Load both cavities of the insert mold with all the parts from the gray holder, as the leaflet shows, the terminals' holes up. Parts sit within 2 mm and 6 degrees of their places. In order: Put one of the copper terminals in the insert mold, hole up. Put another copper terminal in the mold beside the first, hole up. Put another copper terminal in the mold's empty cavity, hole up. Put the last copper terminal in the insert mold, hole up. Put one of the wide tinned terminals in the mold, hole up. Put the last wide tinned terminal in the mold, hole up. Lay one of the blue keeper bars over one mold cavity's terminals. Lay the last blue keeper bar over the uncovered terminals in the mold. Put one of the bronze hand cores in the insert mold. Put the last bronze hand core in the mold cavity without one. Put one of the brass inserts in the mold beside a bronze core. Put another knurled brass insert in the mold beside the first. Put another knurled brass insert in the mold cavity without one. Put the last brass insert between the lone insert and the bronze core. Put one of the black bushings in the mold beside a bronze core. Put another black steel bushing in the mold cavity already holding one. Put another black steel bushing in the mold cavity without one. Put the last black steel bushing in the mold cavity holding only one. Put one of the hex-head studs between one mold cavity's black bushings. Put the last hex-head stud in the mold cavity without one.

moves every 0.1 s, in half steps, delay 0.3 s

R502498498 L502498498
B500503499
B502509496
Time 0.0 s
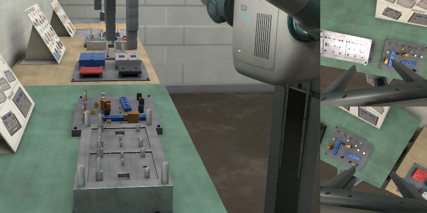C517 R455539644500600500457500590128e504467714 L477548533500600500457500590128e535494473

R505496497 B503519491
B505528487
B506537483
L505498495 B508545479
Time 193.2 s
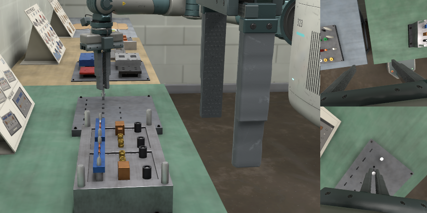C517 R457592606500600500582500557012e532529646 L515542360500600500489500599128e586513331

R544482362
R544492360
R544496360e437492451
R544498360e431488441
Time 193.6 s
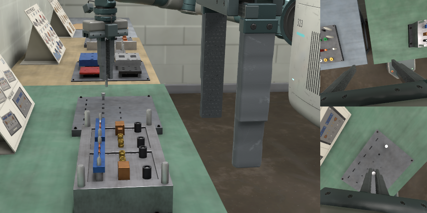C517 R463583588500600500582500557012e526526642 L515542360500600500489500599128e586513331

R546500361e430488437
R547500359e426488428
R545498358e424486419
R544498360498498500500
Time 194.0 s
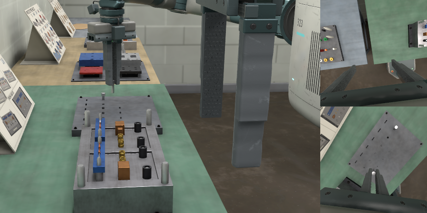C517 R469583566500600501582500557012e516524634 L515542360500600500489500599128e586513331

R544498360
R544498360
R544498360
R544498362
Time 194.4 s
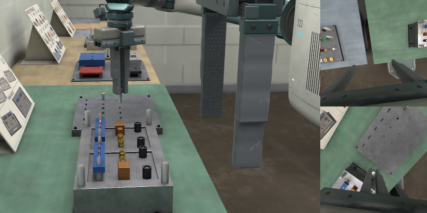C517 R476583542500600501582500558012e503522620 L515543360500600500489500599128e586513331

R543500366e439486379
R539502382e450492388
R532506403e462492405
R523518434e474510433
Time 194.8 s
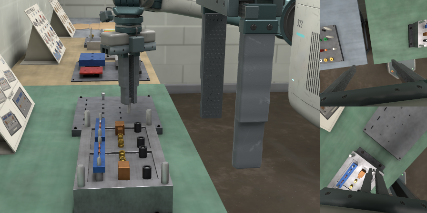C517 R483583519500600500581500558012e492520601 L515543360500600500489500599128e586513331

R515530460
R508536483
R505532495
hold
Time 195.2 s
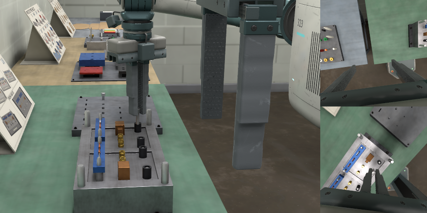C517 R488585504500600500581500558012e487520588 L515543360500600500489500599128e586513331

R502510500
hold
R502500502
hold
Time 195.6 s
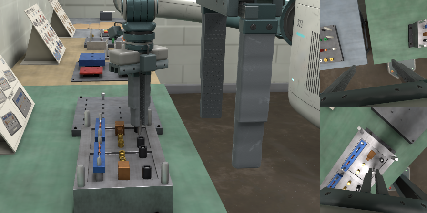C517 R489590502500600500581500558012e486523587 L515543360500600500489500599128e586513331

hold
hold
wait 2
R501498504
hold
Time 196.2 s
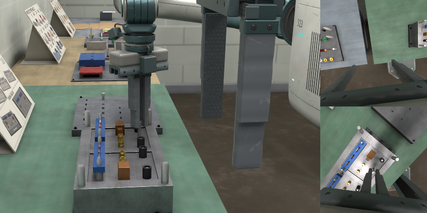C517 R489590502500600500581500558012e486523587 L515543360500600500489500599128e586513331

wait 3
R504500501
R504504501
R502510500
R502514500
R502512502
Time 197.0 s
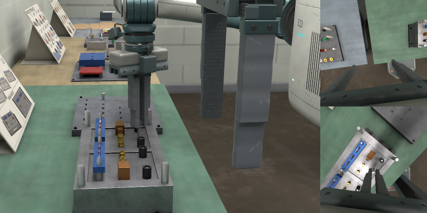C517 R489590502500600500581500558012e486524588 L515543360500600500489500599128e586513331

hold
hold
hold
hold
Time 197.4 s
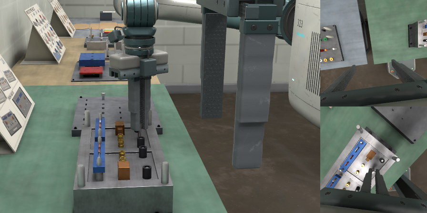C517 R489592502500600500581500558012e486525587 L515543360500600500489500599128e586513331

R502506502
R502514502
R502520502
R502518502
R502512502
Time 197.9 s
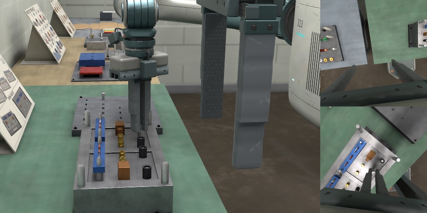C517 R489593502500600500581500558012e486526588 L515543360500600500489500599128e586513331

hold
hold
hold
R502500500500500502510
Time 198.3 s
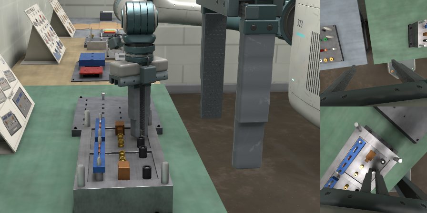C517 R489596502500600500581500558012e486527588 L515543360500600500489500599128e586513331

R502498500500500502509
hold
R502498502
R502496502
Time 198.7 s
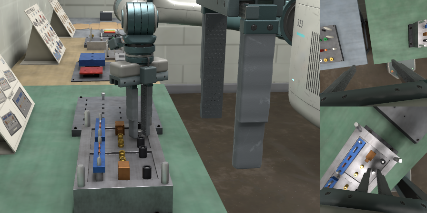C517 R489596502500600500581500558021e486527587 L515543360500600500489500599128e586513331

R502484502
R501470504
R499456514
R495450532
R486458562
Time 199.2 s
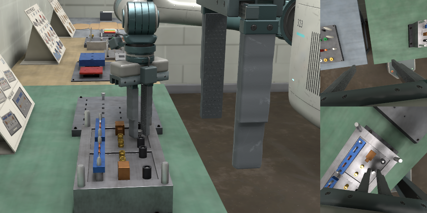C517 R489595502499600500581501558021e486526588 L515543360500600500489500599128e586513331

R477472591e536486586
R471484618
R467492634500500498500
R466498642
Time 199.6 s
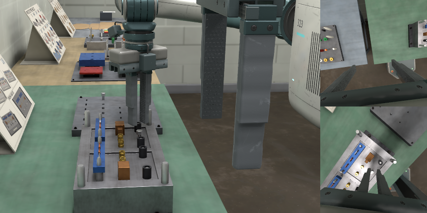C517 R487588508499600500581501558021e489523596 L515543360500600500489500599128e586513331

R463500643
R463500643e576510608
R463498643e578504598
R463498643
